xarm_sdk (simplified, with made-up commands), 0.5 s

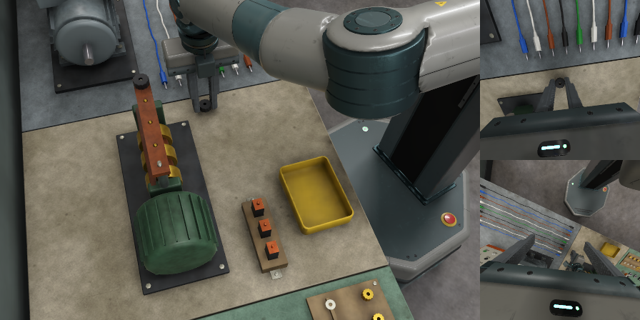R 323 -301 399, 0 0 -100, 0 100 0, 128. L 544 -165 19, 0 0 -100, -96 27 0, 24. Camera 809 380 763, -29 -45 -85, -85 52 2
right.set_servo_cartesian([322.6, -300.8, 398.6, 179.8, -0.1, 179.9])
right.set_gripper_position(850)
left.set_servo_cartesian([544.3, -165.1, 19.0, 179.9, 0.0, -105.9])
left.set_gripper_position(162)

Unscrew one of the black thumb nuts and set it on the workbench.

right.set_servo_cartesian([322.4, -300.9, 398.6, 179.9, -0.1, 179.9])
left.set_servo_cartesian([544.3, -164.1, 13.9, 180.0, 0.0, -105.8])
left.set_gripper_position(268)
